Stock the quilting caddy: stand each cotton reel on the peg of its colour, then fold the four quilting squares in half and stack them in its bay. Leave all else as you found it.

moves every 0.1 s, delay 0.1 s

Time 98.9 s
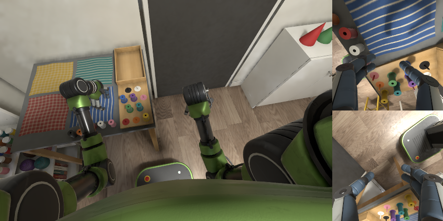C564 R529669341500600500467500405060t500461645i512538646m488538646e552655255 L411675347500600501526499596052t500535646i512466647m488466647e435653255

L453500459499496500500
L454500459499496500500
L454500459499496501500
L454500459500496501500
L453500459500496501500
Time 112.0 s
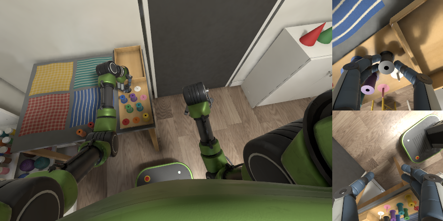C564 R529669341500600500467500405060t500461645i512538646m488538646e552655254 L437691386500600500545500589029t500523646i512477647m488477646e437643284

Lt500509500i500492500m500493500
Lt500505500
hold
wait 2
L500492499
L500483499
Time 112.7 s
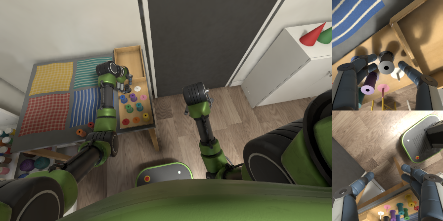C564 R529669341500600500467500405060t500461645i512538646m488538646e552655254 L437691386500600500545500589047t500532646i512468647m488469646e437643284

L499470499
L498461496t500503500i500497500m500497500
L489461485500499501500
L479468471500497500500m500497500
L468480458500495500500
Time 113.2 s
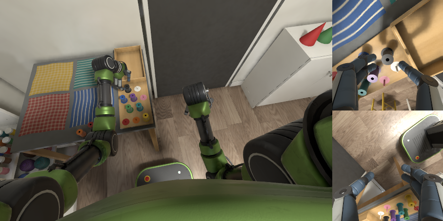C564 R529669341500600500467500405060t500461645i512538646m488538646e552655254 L436680385500600500545500589050t500534646i512467647m488467646e437642285

L462490451500494500500
L460496448499494500500
L460499447499494500500
L460500446499493500500
L459501446500493501500
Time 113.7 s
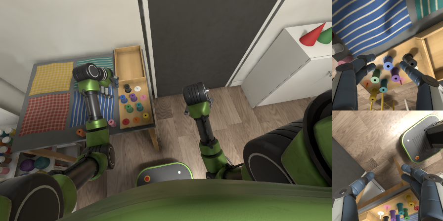C564 R529669341500600500467500405060t500461645i512538646m488538646e552655254 L422675367500600500538499592052t500535646i512466647m488466646e434649271

L459501446500493501500
L460500446500494501500
L460500446499494500500
L460500446499493500500
L459500447499493500500
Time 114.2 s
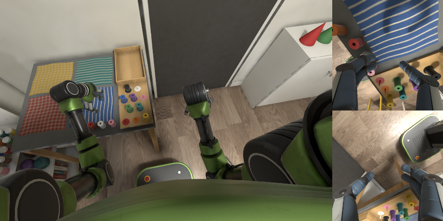C564 R529669341500600500467500405060t500461645i512538646m488538646e552655255 L404675343500600501529499596052t500535646i512466647m488466646e434654253

L459500447499493501500
L460500447499493501500
L461501448500493501500
L466507454500494500500
L472513462
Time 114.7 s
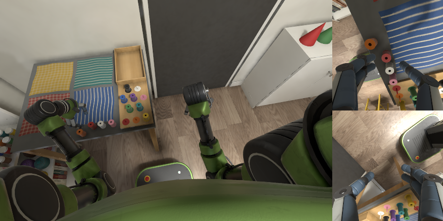C564 R529669341500600500467500405060t500461645i512538646m488538646e552655255 L389675324500600500520500598052t500535646i512466647m488466646e436655245

L482518475
L491520486
L497515494
hold
hold
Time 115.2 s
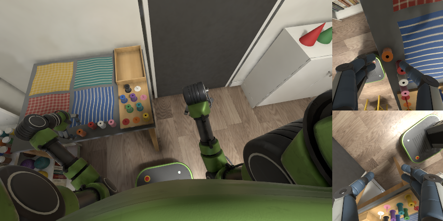C564 R529669341500600500467500405060t500461645i512538646m488538646e552655255 L381682314500600500517500599052t500535646i512466647m488466646e439655241

hold
L501500500
hold
L501504500500499500500
L500510499
L500517499
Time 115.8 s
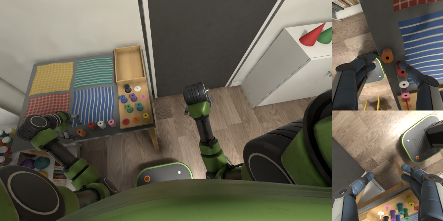C564 R529669341500600500467500405060t500461645i512538646m488538646e552655255 L381683314500600500516500599052t500535646i512466647m488466646e439655241

L500521499
L501522499
L501522499
L501518499
hold
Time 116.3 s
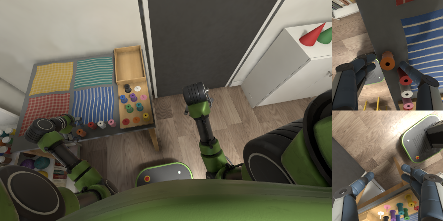C564 R529669341500600500467500405060t500461645i512538646m488538646e552655255 L381692314500600500516500599052t500535646i512466647m488466646e440655240

hold
hold
L500500499t500495500i500505500m500505500
hold
Lt500495500i500505500
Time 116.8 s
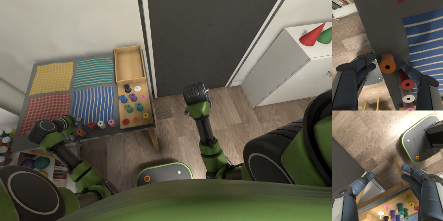C564 R529669341500600500467500405060t500461645i512538646m488538646e552655255 L381694314500600500516500599049t500533646i512467647m488468646e441655239

Lt500495500i500506500m500505500
Lt500494500i500506500m500505500
Lt500494500i500506500m500505500
Lt500494500i500506500m500505500
Lt500494500i500506500m500505500
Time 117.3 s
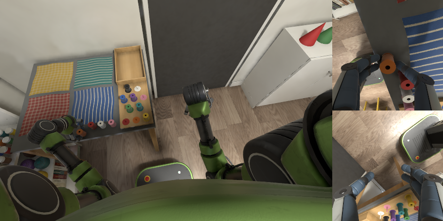C564 R529669341500600500467500405060t500461645i512538646m488538646e552655255 L381694314500600500516500599033t500525646i512475647m488475646e441655239

Lt500494500i500506500m500505500
Lt500494500i500506500m500505500
Lt500500499i500501499m500501500
Lt500492497i500507498m500505499
Lt500485493i500512495m500510496
Lt500479491i500517494m500515495
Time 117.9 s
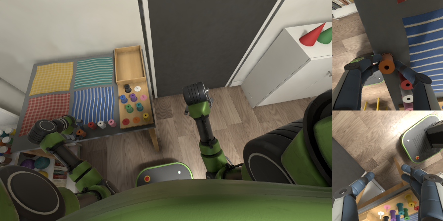C564 R529669341500600500467500405060t500461645i512538646m488538646e552655255 L381694314500600500516500599026t500521646i512479647m488479647e441655239

hold
Lt500482493
hold
hold
L501492500
L501484500
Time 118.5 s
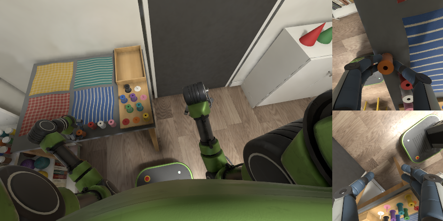C564 R529669341500600500467500405060t500461645i512538646m488538646e552655255 L381694314500600500516500599022t500519644i512480647m488479646e441655239

L500470500
L502460500
L509454502
L521454505499501500500
L537466509499504500500
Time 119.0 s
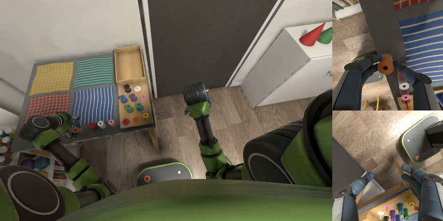C564 R529669341500600500467500405060t500461645i512538646m488538646e552655255 L382683314500600500516500599022t500519644i512480647m488479646e439655241

L550481513499506500500
L559492515500507500500
L563498516500507499500t500483494m500515494
L564499517500507499500
L564500517500507499500
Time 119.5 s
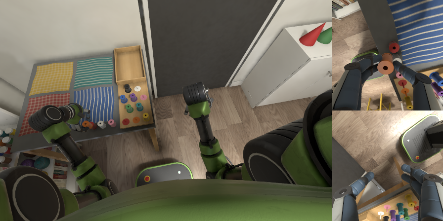C564 R529669341500600500467500405060t500461645i512538646m488538646e552655255 L401674319499600499523501597022t500519644i512480647m488479646e442655239

L564499517501507499500
L564499517501507499500
L564499516501507500500
L564500517500507500500
L565500517500507499500
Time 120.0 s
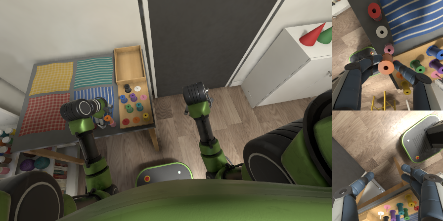C564 R529669341500600500467500405060t500461645i512538646m488538646e552655255 L426674327499600499532501595022t500519645i512480647m488479646e443655236

L563500517500507499500
L557502515501506499500
L548506512501505499500
L532513507
L517516504
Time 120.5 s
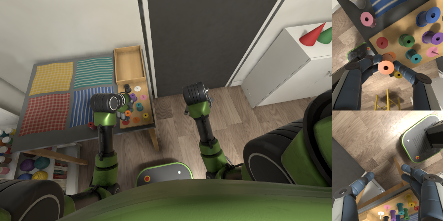C564 R529669341500600500467500405060t500461645i512538646m488538646e552655255 L450675334499600499541501591022t500519645i512480647m488480646e442655240

L507514501
hold
hold
hold
hold
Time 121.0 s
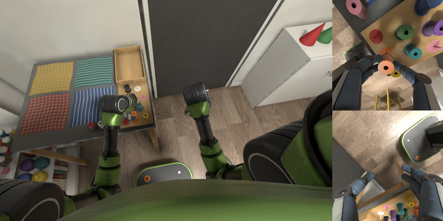C564 R529669341500600500467500405060t500461645i512538646m488538646e552655255 L455680335500600500542500591022t500519645i512480647m488480646e442655239

hold
L499500499
L499501499
L499503498500501500500
L499504498
L499506498
L499506499
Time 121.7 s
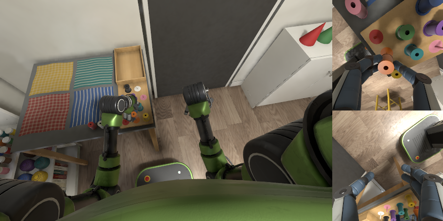C564 R529669341500600500467500405060t500461645i512538646m488538646e552655255 L455681335500600500543500590022t500519645i512480647m488480646e442655238

L500507499
L500507499
L500507499
L500507499
L500507499
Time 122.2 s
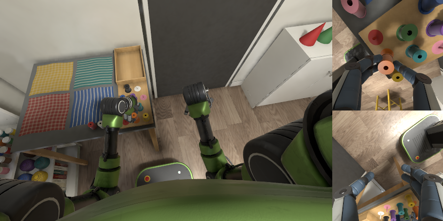C564 R529669341500600500467500405060t500461645i512538646m488538646e552655255 L454684335500600500543500590022t500519645i512480647m488480646e442655237

L500507499
L500507499
L500507499
L500507499
L500507499
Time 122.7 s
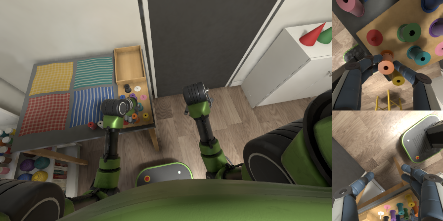C564 R529669341500600500467500405060t500461645i512538646m488538646e552655255 L454687335500600500543500590022t500519645i512480647m488480646e442655236

L500507499
L500507499
L500507499
L500506499
L500505499
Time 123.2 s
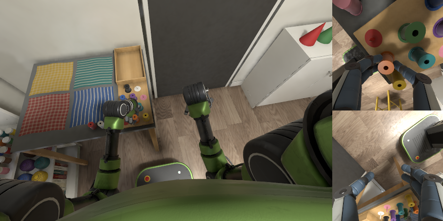C564 R529669341500600500467500405060t500461645i512538646m488538646e552655255 L454690335500600500543500590022t500519645i512480647m488480646e442655235

L500504500
hold
L500499499
hold
hold
hold
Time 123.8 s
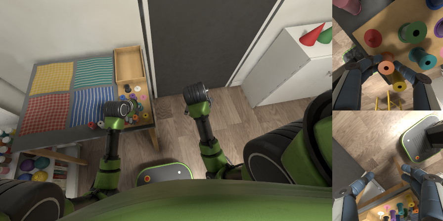C564 R529669342500600500467500405060t500461645i512538646m488538646e552655255 L454691335500600500543500590022t500519645i512481646m488480646e442655236

hold
hold
Lt500489496i500510496m500510497
Lt500497499i500502499m500502499
Lt500501500i500499500m500499500
Lt500502500i500498500m500498500
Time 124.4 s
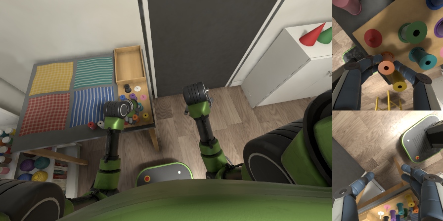C564 R529669341500600500467500405060t500461645i512538646m488538646e552655255 L454691335500600500543500590025t500521645i512480646m488478646e442655235

Lt500503500i500497500m500497500
Lt500506500i500494500m500495500
Lt500514500i500487500m500486500
Lt500512500m500490500
hold
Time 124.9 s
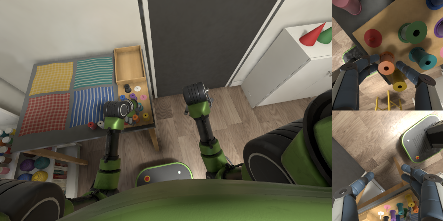C564 R529669341500600500467500405060t500461645i512538646m488538646e552655255 L454691335500600500543500590043t500530645i512471647m488470646e442655235

Lm500498500
Lm500499501
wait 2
L500493499
L500485499
L500473500
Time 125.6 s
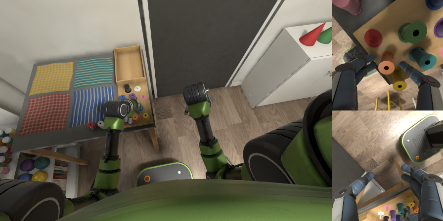C564 R529669341500600500467500405060t500461645i512538646m488538646e552655255 L454690335500600500543500590053t500535645i512466646m488465647e442655235

L498465499
L487462497500499500500
L473465495500497500500
L459476493500495500500
L449488491500494501500
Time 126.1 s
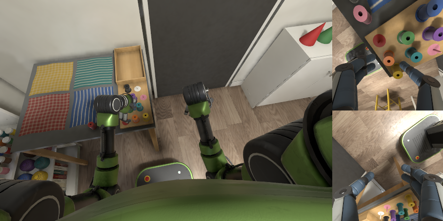C564 R529669341500600500467500405060t500461645i512538646m488538646e552655255 L449677334500600500541500591053t500535645i512466646m488465647e442655238

L443496489500493501500
L441499489500493501500
L441500489500493500500
L441500489500493500500
L440500489500493501500
